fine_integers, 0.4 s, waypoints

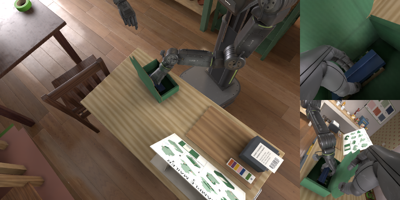R 467 -183 299, 1 24 -97, 5 97 24, 19, tips 13 18 104, 13 61 106, 5 36 62, -8 34 56, -18 33 50. L 486 9 30, 6 0 -100, -100 -4 -6, 31, tips 12 -18 104, 20 -61 105, 5 -61 105, -8 -36 47, -18 -35 43. Base. Camera 703 516 1071, -11 -38 -92, -85 52 -11
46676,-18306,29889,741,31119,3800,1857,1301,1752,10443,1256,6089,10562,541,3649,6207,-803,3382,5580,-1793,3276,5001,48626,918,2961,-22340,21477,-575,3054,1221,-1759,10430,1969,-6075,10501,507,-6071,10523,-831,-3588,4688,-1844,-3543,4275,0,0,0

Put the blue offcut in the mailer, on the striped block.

46675,-18321,29888,740,31117,3791,1853,1315,1760,10444,1269,6115,10498,538,3646,6212,-804,3386,5594,-1738,3285,4945,48633,853,2685,-22338,21492,-601,3190,1202,-1627,10428,1966,-6197,10500,520,-6189,10522,-842,-3558,4706,-1803,-3500,4280,-1,5,3
